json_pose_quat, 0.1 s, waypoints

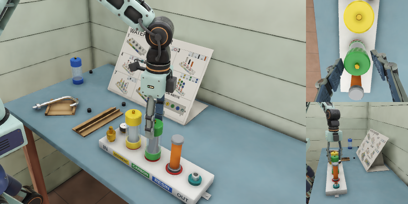R 354 -384 998, 0 0 -100, 95 30 0, 64. Base. Camera -163 -768 1471, 68 52 -52, 63 -78 4
{"arm": {"position": [0.354, -0.384, 0.998], "rotation": [0.002, -0.592, -0.806, -0.001], "gripper": 0.064}, "base": [0.000, 0.000, 0.000]}

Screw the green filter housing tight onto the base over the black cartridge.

{"arm": {"rotation": [0.002, -0.595, -0.804, -0.002], "gripper": 0.040}}
